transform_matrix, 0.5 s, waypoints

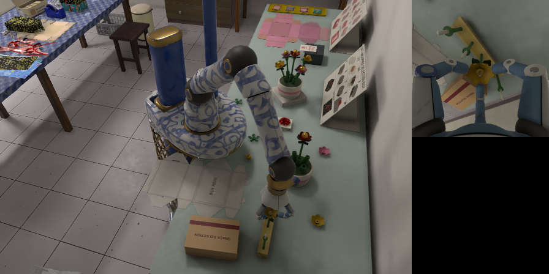R 531 -60 129, -5 1 -100, 84 -54 -5, 46, tips 0 -31 133, 27 15 133, -27 15 133. Base. Camera 892 -553 1085, -59 40 -70, 60 80 -5
matrix: 0.545 0.837 -0.052 0.531 0.838 -0.545 0.009 -0.060 -0.021 -0.048 -0.999 0.129; gripper: 0.046; thumb: 0.000 -0.031 0.133; index: 0.027 0.015 0.133; middle: -0.027 0.015 0.133
base: 0.000 0.000 0.000

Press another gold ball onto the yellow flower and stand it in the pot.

matrix: 0.453 0.890 -0.052 0.523 0.891 -0.454 0.003 -0.051 -0.021 -0.048 -0.999 0.155; gripper: 0.038; thumb: 0.000 -0.028 0.133; index: 0.022 0.013 0.133; middle: -0.023 0.013 0.133
